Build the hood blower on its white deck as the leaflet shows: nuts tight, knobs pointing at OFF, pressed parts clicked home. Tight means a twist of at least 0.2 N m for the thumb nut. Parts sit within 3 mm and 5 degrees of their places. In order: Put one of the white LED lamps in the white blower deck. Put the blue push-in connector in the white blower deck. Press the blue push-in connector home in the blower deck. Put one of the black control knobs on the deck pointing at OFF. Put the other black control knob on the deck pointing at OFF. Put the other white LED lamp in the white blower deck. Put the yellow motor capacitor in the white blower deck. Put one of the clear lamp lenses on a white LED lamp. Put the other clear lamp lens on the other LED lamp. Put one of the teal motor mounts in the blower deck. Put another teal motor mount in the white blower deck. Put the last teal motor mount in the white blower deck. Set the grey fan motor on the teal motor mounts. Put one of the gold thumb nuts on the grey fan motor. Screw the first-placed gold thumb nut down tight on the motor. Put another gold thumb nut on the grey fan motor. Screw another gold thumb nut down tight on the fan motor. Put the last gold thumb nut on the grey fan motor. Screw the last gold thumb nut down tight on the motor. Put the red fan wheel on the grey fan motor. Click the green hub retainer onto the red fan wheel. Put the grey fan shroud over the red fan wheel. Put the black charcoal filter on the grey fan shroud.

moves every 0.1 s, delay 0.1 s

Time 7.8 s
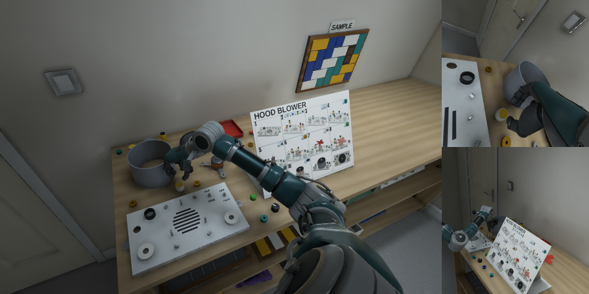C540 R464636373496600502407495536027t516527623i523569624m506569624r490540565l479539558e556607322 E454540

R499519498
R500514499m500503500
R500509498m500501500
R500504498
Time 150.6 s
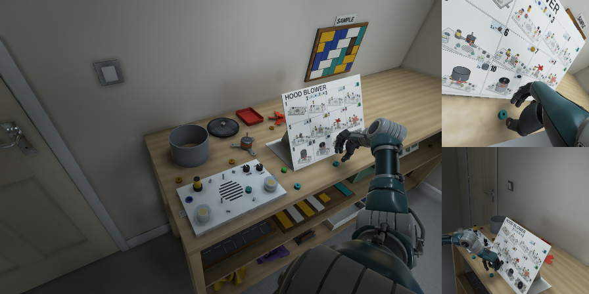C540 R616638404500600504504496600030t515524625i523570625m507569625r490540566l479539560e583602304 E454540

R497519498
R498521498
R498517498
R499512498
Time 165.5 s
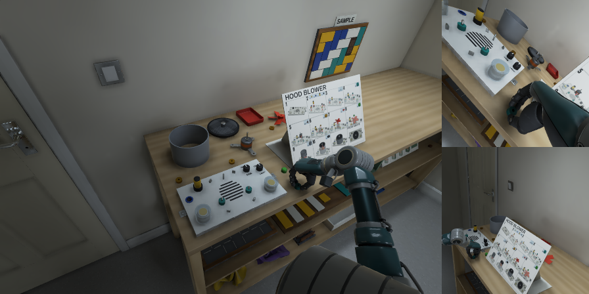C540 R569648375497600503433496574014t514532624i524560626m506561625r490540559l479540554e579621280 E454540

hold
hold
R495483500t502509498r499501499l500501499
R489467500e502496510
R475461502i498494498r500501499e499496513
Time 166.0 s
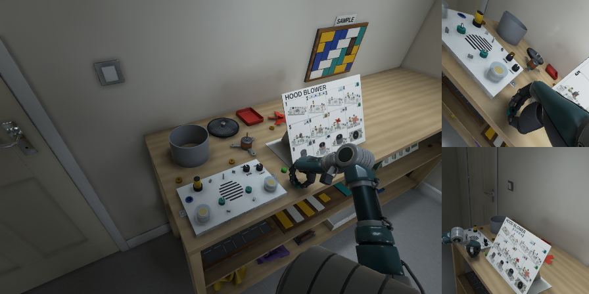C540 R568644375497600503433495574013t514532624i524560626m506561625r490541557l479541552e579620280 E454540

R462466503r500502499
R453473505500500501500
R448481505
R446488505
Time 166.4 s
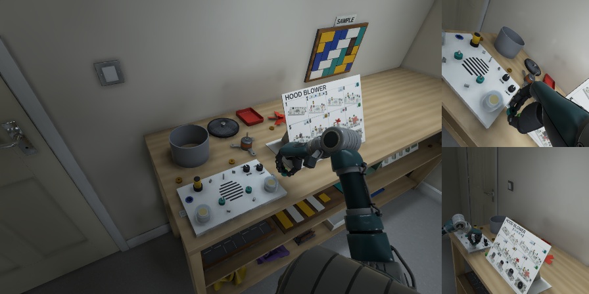C540 R552631377496600503433495574014t515532624i523560626m506561625r490543556l478542551e578619286 E454540

R445493505501500501500
R445498505
R445502505500500502500
R447504505
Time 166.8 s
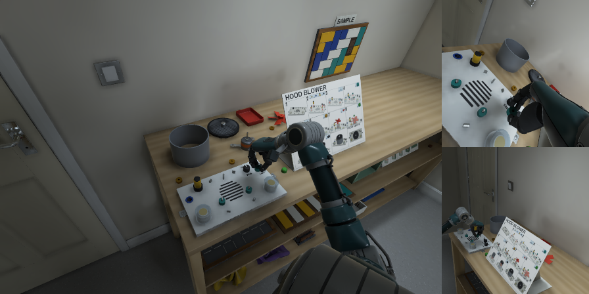C540 R528629379496600503433494574014t515532624i523560626m506561625r490543556l478542551e573620293 E454540

R450506505t502511497i499492498
R457507504501500501500t502513496i499492497m500496498
R465507503i499491497
R475506501e484506506
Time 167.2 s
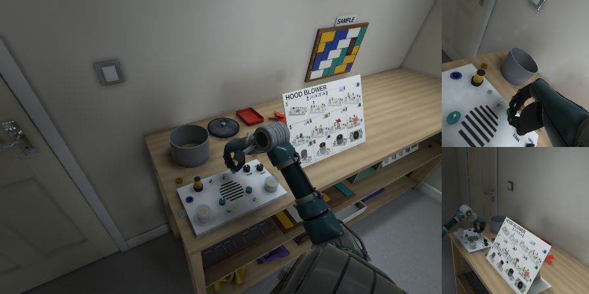C540 R508632382494600503433494574013t514532624i524560626m506560625r490543556l478542551e566621299 E454540

R483504500t502508498i498494498m500498499l500500499e488505503
R490502499
R497500499
hold
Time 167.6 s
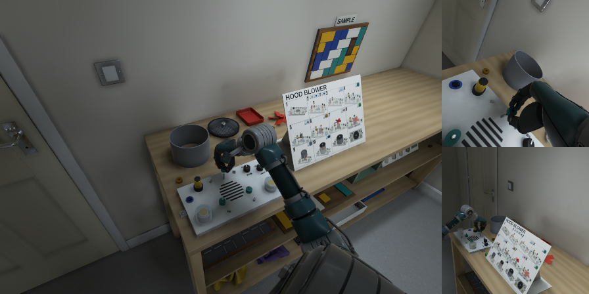C540 R502634382494600503433494574014t515532624i523560626m506561624r490543556l478542551e561623301 E454540

hold
hold
hold
R500500499500500501500
R500502498499500501500
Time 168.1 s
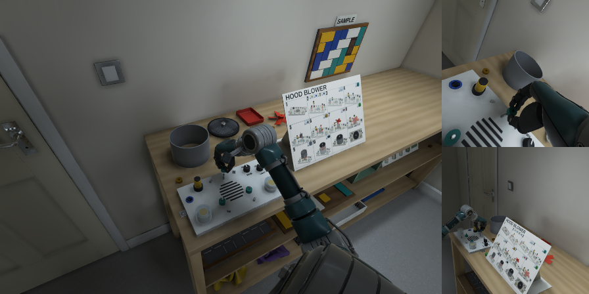C540 R502634382494600503433493574014t515532624i523560626m506561624r490543556l478542551e561623301 E454540

R500503498498500501500
R499503497497500501500
R499504498
R500505498
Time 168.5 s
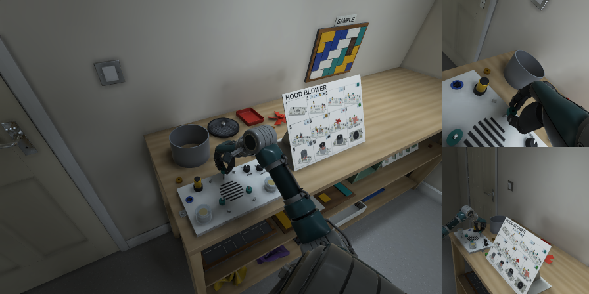C540 R502635382492600500433495574014t515532624i523560626m506561624r490543556l478542551e560623301 E454540

R501505498
R500505499500500500500
R500505499
R500505499
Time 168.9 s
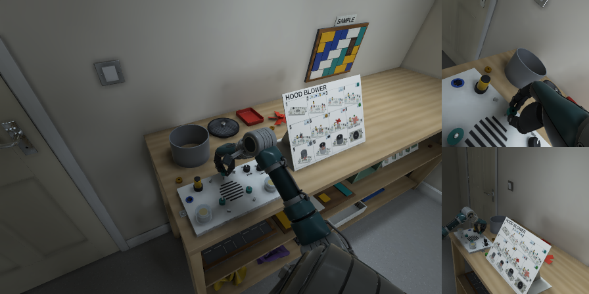C540 R502638382492600500433495574014t515531624i523560626m506561624r490543556l478542551e560624300 E454540

R500505499
R500505498
R500505498
R500505499
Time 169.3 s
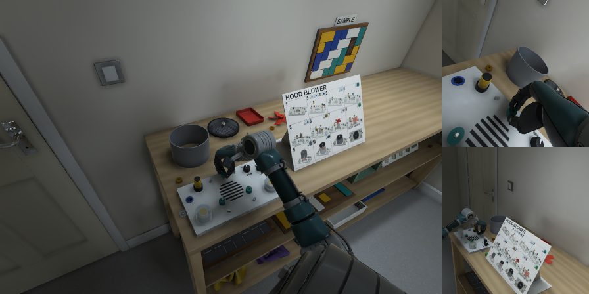C540 R502640382492600500433495574014t515531624i523560626m506561624r490543556l478542551e560624300 E454540

R500505499
R500505499
R500505499t501509498i499493498m500499500
R500505499
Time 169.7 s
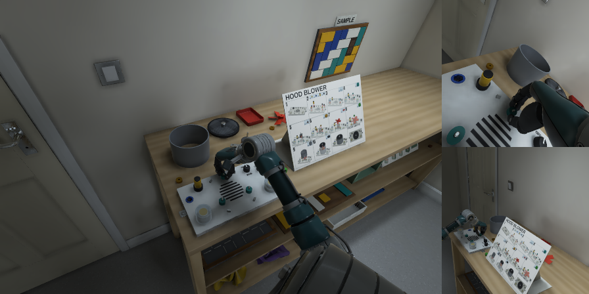C540 R502643382492600500433495574014t515531624i523560626m506561624r490543556l478542551e560625299 E454540

R500505499
R500505499
R500503499
R500499499
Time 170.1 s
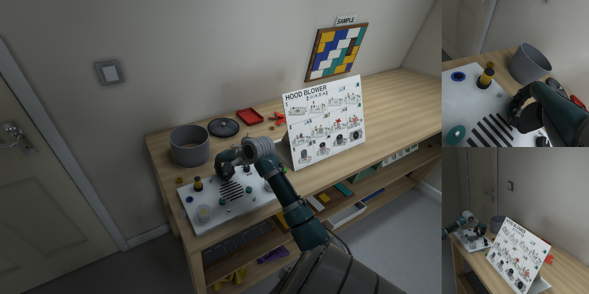C540 R502645382492600500433495574014t514531624i523560626m506561625r490543556l478542551e560625298 E454540

Rt501510497i499492497m500498499
hold
hold
hold
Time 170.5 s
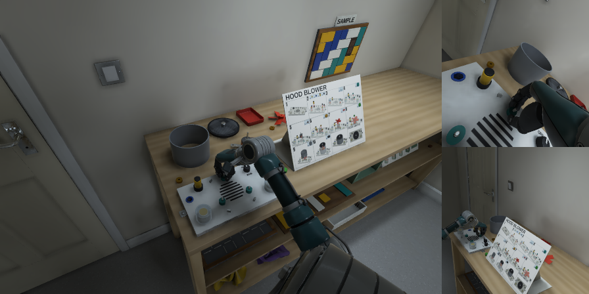C540 R502645382492600500433495574013t514531624i524559625m506560624r490543556l478542551e560625298 E454540

hold
Rt501508498i499495498m500499500
Rt500503499i500498499
Rt500499500i500501500m500501500
Rt500499500i500501500m500501500
Rt500498500i500502500m500502500
Rt500498500i500502500m500503500
R500499498t500495500i500507500m500505500r500499501l500499501
Rt501497500r500499502l501497503
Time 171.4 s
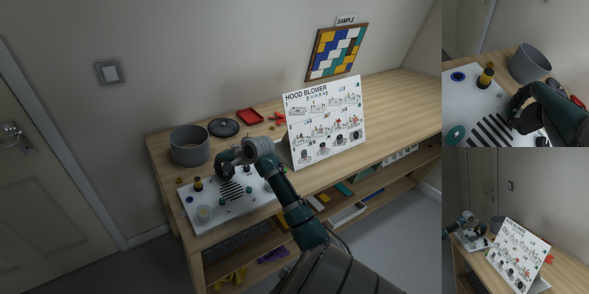C540 R502645382492600500433495574018t514529624i524562625m506562625r490543556l478542551e560625298 E454540

Rm500503500r500498506l500499504
Rr500499504l501499503
Ri499500500r500497504l501500505
Rm500501500r500498503
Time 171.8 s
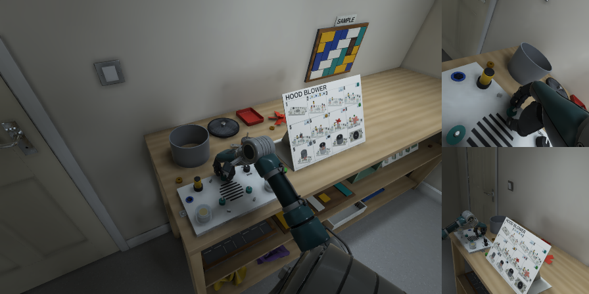C540 R502645382492600500433495574027t515526624i524568625m506567625r490541561l478540554e560625298 E454540

Rm500501501r500499503l500500503
Rl500500502
Rr500501502
R500497499
R500484498
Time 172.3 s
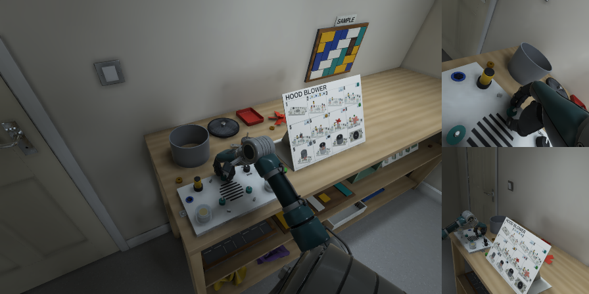C540 R502645382492600500433495574027t515525624i523568625m506568626r490539564l479539559e560625298 E454540

R501470501500501500500t500497500i500503500m500503500r500500501
R507465512500504500500t500492500i500509500m500508500
R514470526500508499500t500488500i500512500m500512500
R519478537501512499500
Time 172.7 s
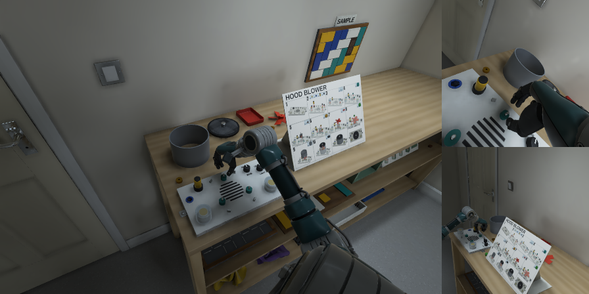C540 R503635384492600500435495576034t515522624i523571625m506571626r490540566l479539559e561622303 E454540

R521485541501513499500
R521489542500513498500
R521490542500514498500
R522490543501514498500
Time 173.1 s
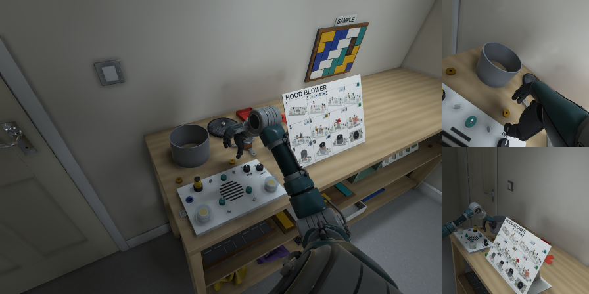C540 R511628401494600501449496586052t515513624i523580625m506581626r490540566l479539559e559615313 E454540

R522489542501514498500
R521490540501513498500
R519491537501511499500
R515492532501509499500
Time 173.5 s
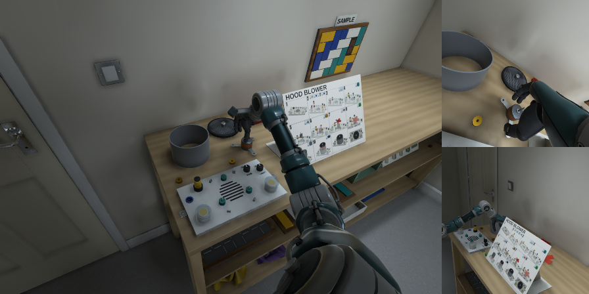C540 R521624420497600502467498595052t515513624i523580625m506581626r490540566l479539559e555606324 E454540

R513493526501507499500
R510495518501505499500
R507496512501504499500
R503497505
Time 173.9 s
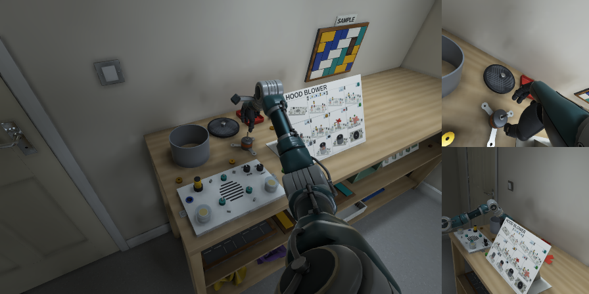C540 R526622432499600502478498597052t515513624i523580625m506581626r490540566l479539559e550598330 E454540

R501499501
hold
R500499498
hold
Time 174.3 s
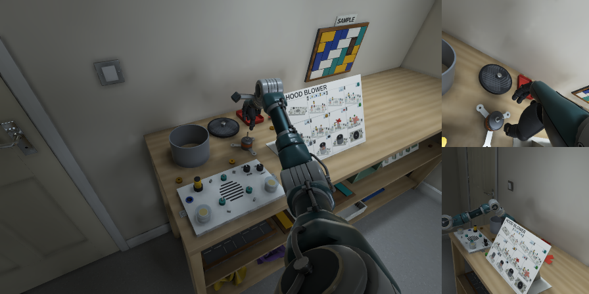C540 R527621434499600502480498598052t515513624i523580625m506581626r490540566l479539559e549596332 E454540

hold
hold
R500499497
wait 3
R500513494
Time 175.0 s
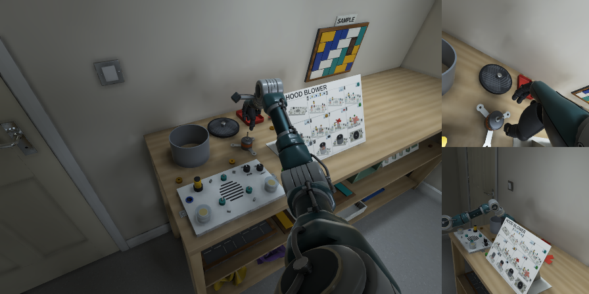C540 R527621434499600502480497598052t515513624i523580625m506581626r490540566l479539559e550597331 E454540

R501527490
R501536492
R501535496
R500532498
